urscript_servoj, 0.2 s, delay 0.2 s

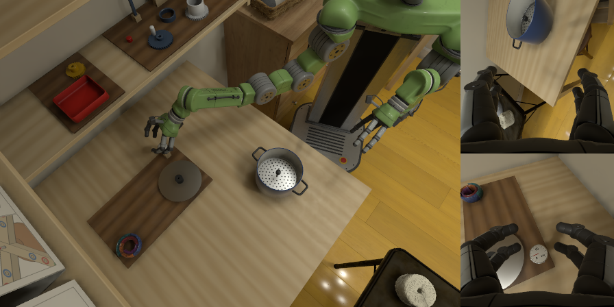R joints 46 40 44 36 25 -84 113, 609 -733 148, 53 -53 -66, -70 -71 0, 57, tips 18 -36 136, 18 37 137, -18 36 137, -18 -36 137. L joints -31 -37 89 109 120 152 137, 392 -4 198, 58 -41 -70, -75 7 -66, 126, tips 18 74 147, 18 -74 147, -18 -74 147, -18 74 147. Torso joints 446. Base. Camera 949 -269 1079, -38 -16 -91, -31 95 -4
servoj([0.7955, 0.6900, 0.7666, 0.6233, 0.4332, -1.4589, 1.9776]) # right
rq_move(140) # right
set_thumb([0.018, -0.036, 0.136]) # right
set_index([0.018, 0.037, 0.137]) # right
set_middle([-0.018, 0.036, 0.137]) # right
set_ring([-0.018, -0.036, 0.137]) # right
servoj([-0.5324, -0.6493, 1.5464, 1.8939, 2.0898, 2.6609, 2.3841]) # left
rq_move(0) # left
set_thumb([0.018, 0.074, 0.147]) # left
set_index([0.018, -0.074, 0.147]) # left
set_middle([-0.018, -0.074, 0.147]) # left
set_ring([-0.018, 0.074, 0.147]) # left
set_torso([0.446])
set_base([0.000, 0.000, 0.0000])

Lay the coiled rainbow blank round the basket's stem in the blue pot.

servoj([0.8197, 0.7006, 0.7092, 0.6159, 0.4928, -1.3749, 1.8427]) # right
rq_move(137) # right
set_thumb([0.018, -0.037, 0.137]) # right
set_index([0.018, 0.038, 0.139]) # right
set_middle([-0.018, 0.038, 0.139]) # right
set_ring([-0.018, -0.038, 0.139]) # right
servoj([-0.5337, -0.6488, 1.5466, 1.8929, 2.0890, 2.6606, 2.3847]) # left
